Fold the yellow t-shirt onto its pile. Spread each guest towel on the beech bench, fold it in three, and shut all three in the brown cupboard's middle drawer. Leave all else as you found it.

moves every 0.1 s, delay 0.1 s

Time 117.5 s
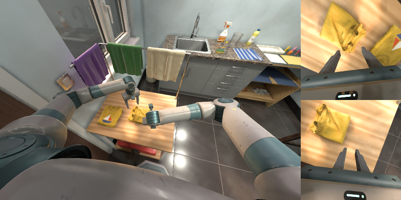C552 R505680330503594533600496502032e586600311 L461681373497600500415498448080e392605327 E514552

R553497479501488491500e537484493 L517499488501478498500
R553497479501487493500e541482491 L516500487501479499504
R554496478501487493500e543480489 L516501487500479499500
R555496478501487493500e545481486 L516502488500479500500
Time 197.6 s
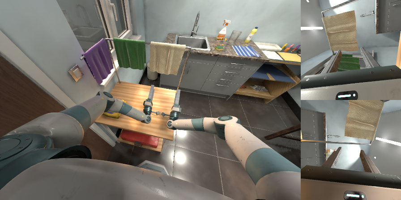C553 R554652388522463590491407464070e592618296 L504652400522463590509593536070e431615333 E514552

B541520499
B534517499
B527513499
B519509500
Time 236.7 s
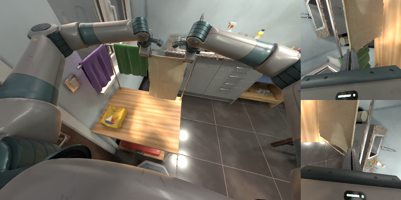C553 R556590403516575564518434573003e614549310 L499590417516575564482566427004e407542349 E514552

R502501505501500500500 L502501505
hold
hold
hold
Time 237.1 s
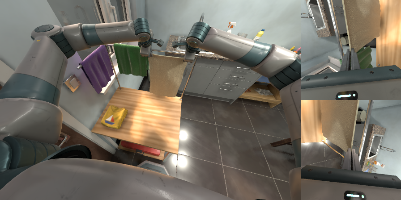C553 R556591405516575565518433572003e613550311 L499591419516575565482567428004e407543349 E514552

hold
hold
hold
R501500499
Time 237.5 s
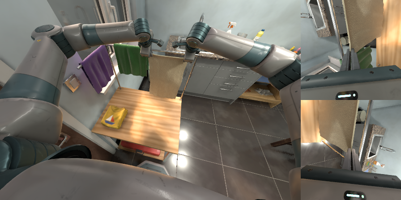C552 R556591405516574565518433572003e613550311 L499591419516574565482567428004e407543349 E514552

Re498497501
Le502500501
Re500499500
hold
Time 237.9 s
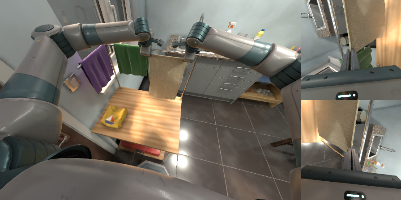C553 R556591405516575565518433572003e613548311 L499591419516574565482567428004e407542349 E514552

hold
hold
hold
hold
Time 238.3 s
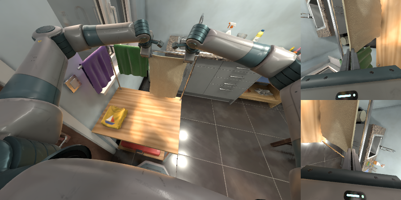C552 R556592406516574565518433572003e613550311 L499592419516575565482567428004e407543349 E514552

hold
hold
hold
hold
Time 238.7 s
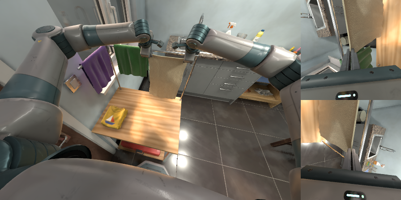C552 R556592406516574565518433572003e613550311 L499592419516574565482567428004e407543349 E514552

hold
hold
hold
hold
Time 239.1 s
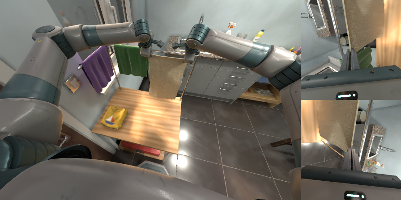C552 R556592406516574565518433572003e613550311 L499592419516574565482567428004e407543349 E514552

hold
hold
hold
hold
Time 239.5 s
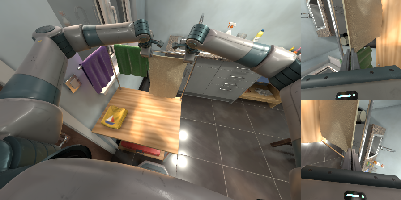C552 R556592406516574565518433572003e613550311 L499592419516574565482567428004e407543349 E514552

hold
hold
hold
hold
